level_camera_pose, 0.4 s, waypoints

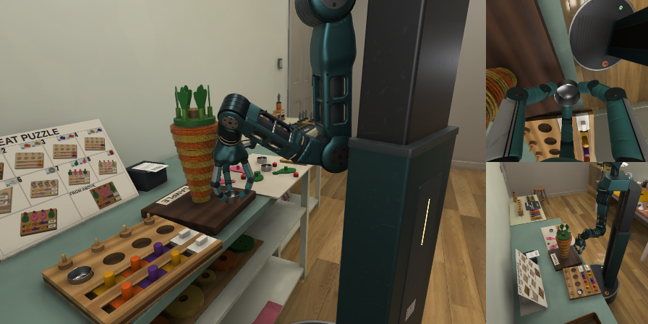R -42 330 760, 0 100 1, 27 1 -96, 38, tips 0 -26 152, 24 14 152, -24 14 152. Base. Camera 1185, -1 30 95, 100 3 0
R489582440500600501527501404038t500500500i500500500m500500500 B500500500

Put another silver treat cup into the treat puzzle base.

R462583414500600500562500422024t500512495i485492494m515492494
